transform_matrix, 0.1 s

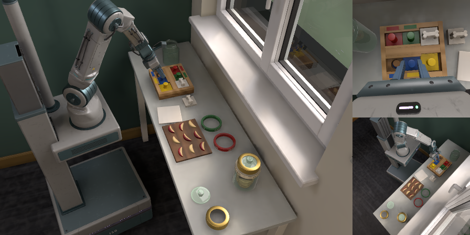R 472 73 78, 43 -8 -90, -17 -99 0, 33. Base. Camera -58 -1118 1079, 32 63 -71, 89 -46 -1
matrix: 0.886 -0.166 0.433 0.472 -0.148 -0.986 -0.075 0.073 0.439 0.003 -0.898 0.078; gripper: 0.033
base: 0.000 0.000 0.000

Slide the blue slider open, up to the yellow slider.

matrix: 0.881 -0.174 0.441 0.476 -0.155 -0.985 -0.079 0.090 0.448 0.002 -0.894 0.089
